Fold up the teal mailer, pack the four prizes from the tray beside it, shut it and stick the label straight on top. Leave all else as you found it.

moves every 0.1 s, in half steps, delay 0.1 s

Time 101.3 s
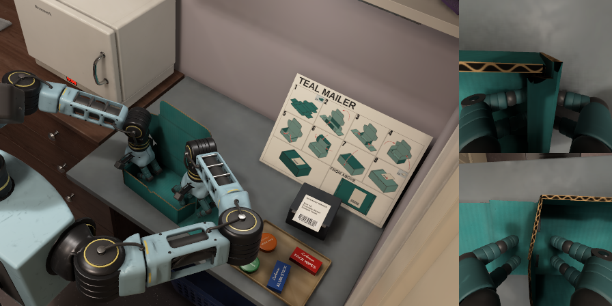C548 R500780451496600494419500559045t519468619i519529617m481531620r481469621e524708382 L458787483500600500421500561005t519511607i519490605m481490605r481511608e384715486

Rt500502495i500499495m500504499r500496499
Rt500501496m500502494r500497494
Rm500505494r500495494
Rt500500499m500499494r500501494
Rt500502499i500498499m500499499r500501499
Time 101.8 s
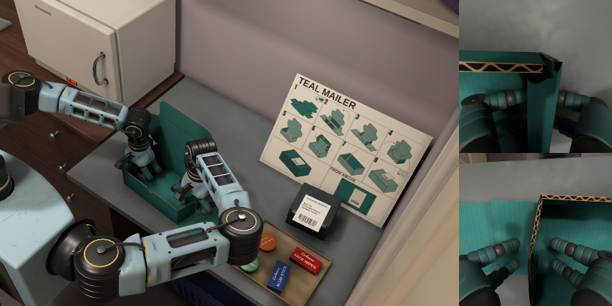C548 R500780451496600494419500559039t519472612i519527612m481531615r481469616e524708382 L458787483500600500421500561005t519511607i519490605m481490605r481511608e384715486

R500484500t500507497i500489495m500489497r500511497
R500456500t500499500i500501499m500498497r500503497
R500428500t500497501i500504501
R499412498i500506502m500503499e505460496
R500410500
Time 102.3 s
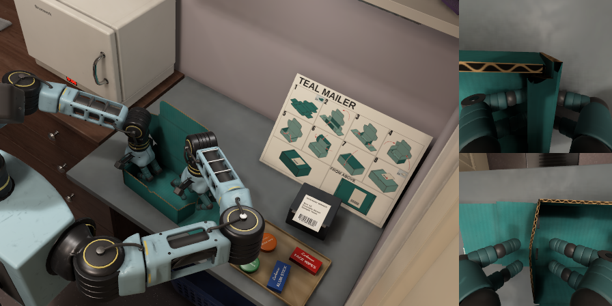C548 R500771451496600495419500559038t519473612i519527612m481527612r481473612e524705381 L458787483500600500421500561005t519511607i519490605m481490605r481511608e384715486

R498418501r500499500
R500438500
R500464500
hold
hold
